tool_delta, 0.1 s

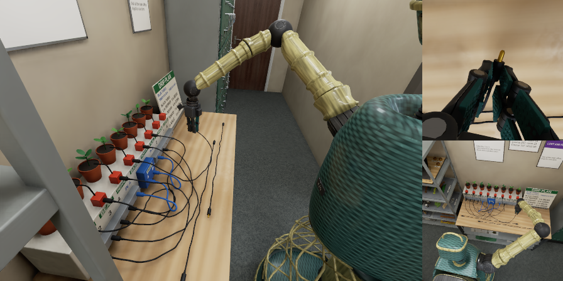R -83 552 949, 1 100 1, 49 -1 87, 12. Base. Camera 652, 2 55 83, 100 -3 0

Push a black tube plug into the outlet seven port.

R506460499501500470488
